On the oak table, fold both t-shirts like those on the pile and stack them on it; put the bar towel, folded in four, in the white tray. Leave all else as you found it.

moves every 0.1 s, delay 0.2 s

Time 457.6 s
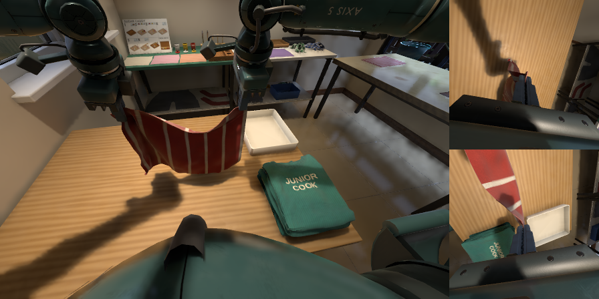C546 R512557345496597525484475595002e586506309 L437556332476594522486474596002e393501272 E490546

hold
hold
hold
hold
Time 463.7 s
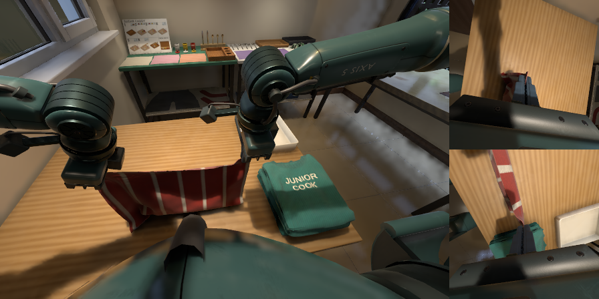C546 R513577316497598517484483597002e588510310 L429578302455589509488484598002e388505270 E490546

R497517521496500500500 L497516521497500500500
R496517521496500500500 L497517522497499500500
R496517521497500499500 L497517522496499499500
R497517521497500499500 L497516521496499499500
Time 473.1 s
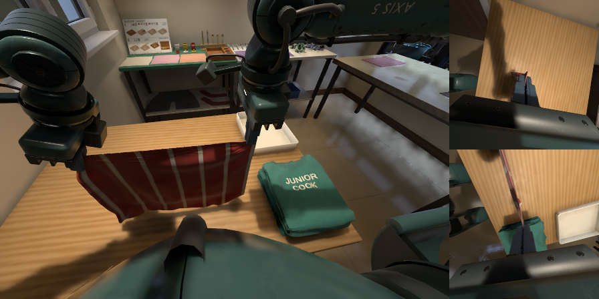C546 R514558313499600509483491598002e590503306 L429561299456590502486491599002e388498263 E490546

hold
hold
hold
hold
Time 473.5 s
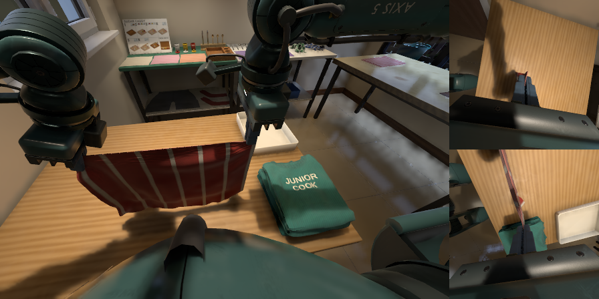C546 R514558313499600509483491598002e590503306 L429561299456590502486491599002e388498263 E490546

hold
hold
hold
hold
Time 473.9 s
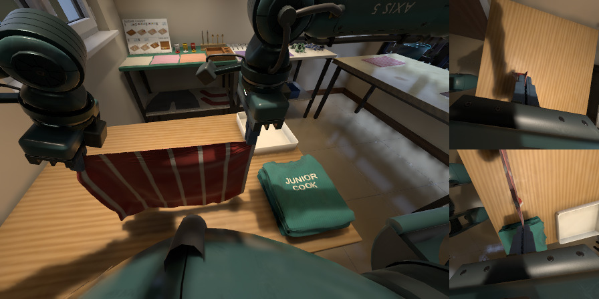C546 R514558313499600509483491598002e590503306 L429561299456590502486491599002e388498263 E490546

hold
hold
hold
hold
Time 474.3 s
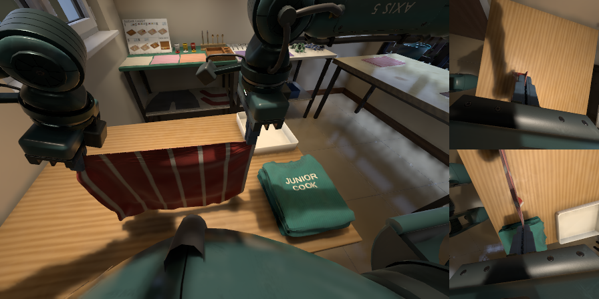C546 R514558313499600509483491598002e590503306 L429561299456590502486491599002e388498263 E490546

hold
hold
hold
R499503507 L499505506
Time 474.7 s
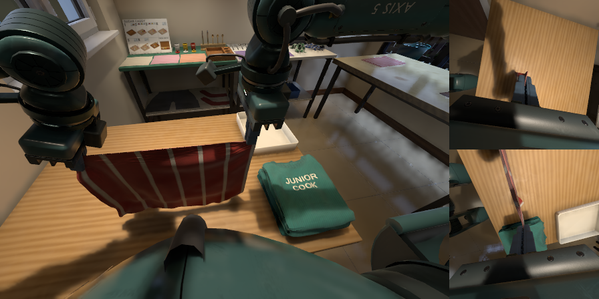C546 R514558313499600509483491598002e590503306 L429561299456590502486491599002e388498263 E490546

R498506514501500500500 L497510514
R497510523 L496513523501500501500
R496511530502500500500e495504505 L495514530503500501500
R495511533503500500500 L495514534503501500500
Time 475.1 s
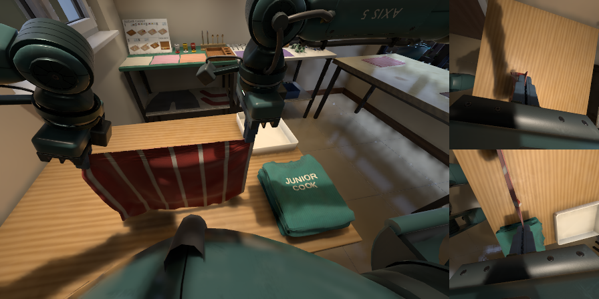C546 R514560317498600509483491598002e589504307 L428564303456590501486491599002e388499265 E490546

R494509534504500500500 L494513534503501500500
R494509535504500501500 L494512535504501501500e507505512
R495510534504500501500 L495511534504501501500e508504512
R496509527503500500500 L496508528503501500500
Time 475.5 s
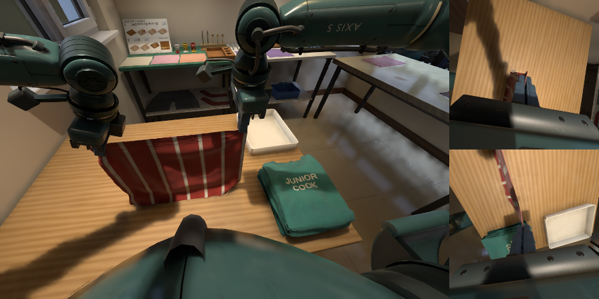C546 R511564332498599513483487598002e586507310 L425570317455589505486487598002e391503271 E490546

R497506519502500500500 L497506520502501500500
R498502510 L498503510
R500500503501500500500
L500500500
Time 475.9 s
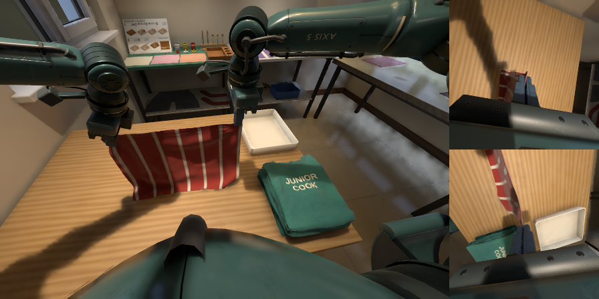C546 R510568343497599516484484597002e583510313 L424574328454589509487484598002e394505276 E490546

hold
hold
hold
hold
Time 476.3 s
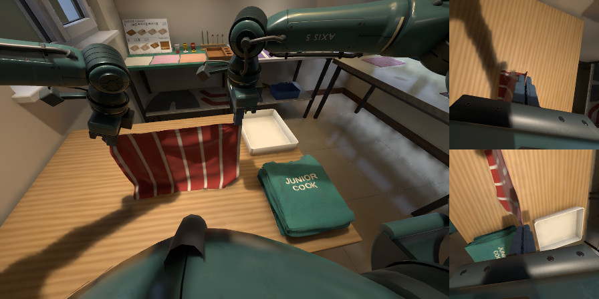C546 R509568343497599517484483597002e582510313 L424574328454589509488483598002e394505276 E490546

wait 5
R499496505501500500500 L499494505501500500500
R498492512 L498488512
R497489519502500500500 L497483519502501500500
R496488525503500500500 L496481525503501501500
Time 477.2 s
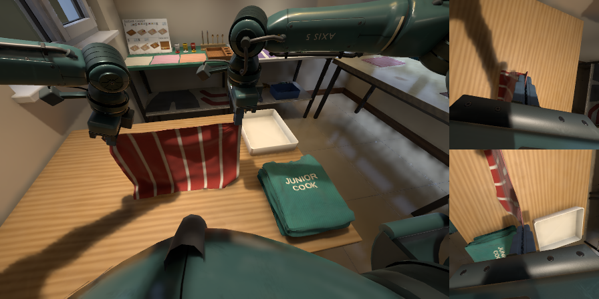C546 R509567344497598517484482597002e582510313 L423573329454588510488483598002e394505276 E490546

R495488529503500501500 L495483529503501501500
R495491530503500501500 L495486530503501501500e512497508
R496495526503500500500 L496490526503501500500e511497507
R497497519503500500500 L497494519
